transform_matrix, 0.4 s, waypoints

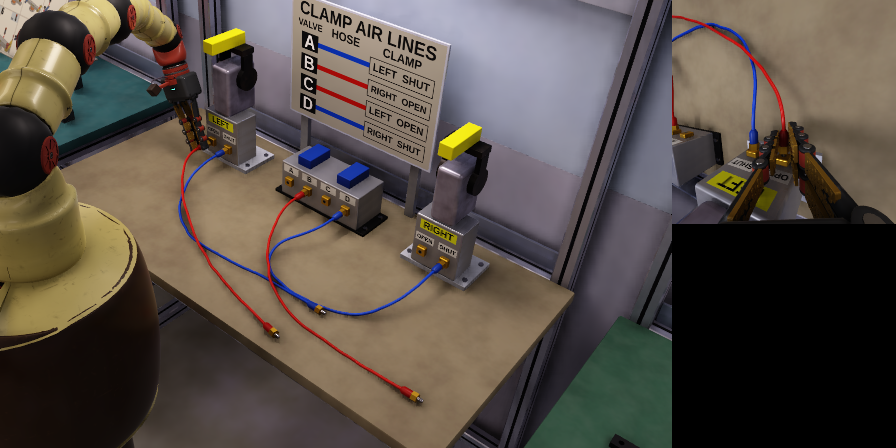R 693 357 926, -2 -40 -92, -3 92 -40, 14. Base. Camera -374 -882 1901, 64 47 -60, 63 -78 5
matrix: -0.999 -0.031 -0.021 0.693 -0.020 0.917 -0.397 0.357 0.032 -0.397 -0.917 0.926; gripper: 0.014
base: 0.000 0.000 0.000

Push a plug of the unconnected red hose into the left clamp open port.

matrix: -0.999 -0.032 -0.018 0.696 -0.022 0.918 -0.396 0.358 0.029 -0.395 -0.918 0.925; gripper: 0.000
